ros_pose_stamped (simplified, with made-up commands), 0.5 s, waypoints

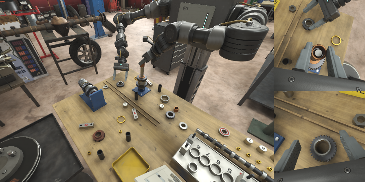R 542 -242 57, 58 48 -66, 64 -77 0, 76. L 466 -85 235, 11 -65 -75, -98 -17 0, 28. Base. Camera 958 410 618, -50 -55 -67, -74 67 0
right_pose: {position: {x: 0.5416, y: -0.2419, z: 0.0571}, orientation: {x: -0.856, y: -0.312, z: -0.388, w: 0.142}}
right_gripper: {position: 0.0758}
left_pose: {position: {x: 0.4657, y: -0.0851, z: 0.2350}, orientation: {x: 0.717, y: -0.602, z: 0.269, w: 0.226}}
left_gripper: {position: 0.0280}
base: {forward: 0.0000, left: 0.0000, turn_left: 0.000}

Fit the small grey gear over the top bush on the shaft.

right_pose: {position: {x: 0.5418, y: -0.2421, z: 0.0183}, orientation: {x: -0.854, y: -0.313, z: -0.391, w: 0.140}}
right_gripper: {position: 0.0488}
left_pose: {position: {x: 0.4656, y: -0.0853, z: 0.1644}, orientation: {x: 0.717, y: -0.602, z: 0.269, w: 0.226}}
left_gripper: {position: 0.0164}
